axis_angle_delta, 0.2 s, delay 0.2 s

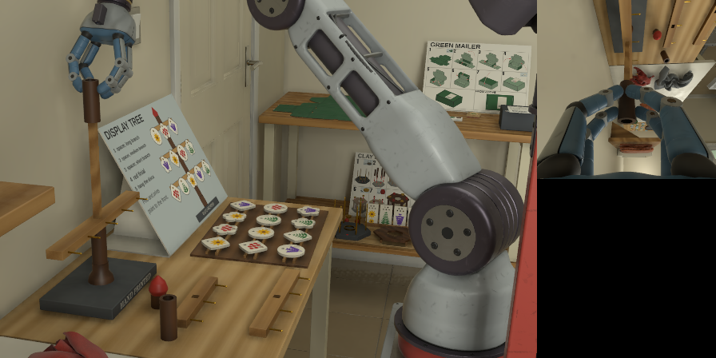R 929 -147 381, 2 47 -88, -100 0 -2, 2, tips 18 -11 144, 18 7 144, -18 19 146, -18 -19 146. Base. Camera 315 976 614, 25 -92 -30, -96 -27 2

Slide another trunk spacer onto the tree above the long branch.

position: 0.1 0.0 -8.2; rotation: -0.91 0.08 -0.41 0.1; thumb: 0.0 0.0 0.0; index: 0.0 0.0 0.0; middle: 0.0 -0.8 -0.3; ring: 0.0 0.8 -0.3
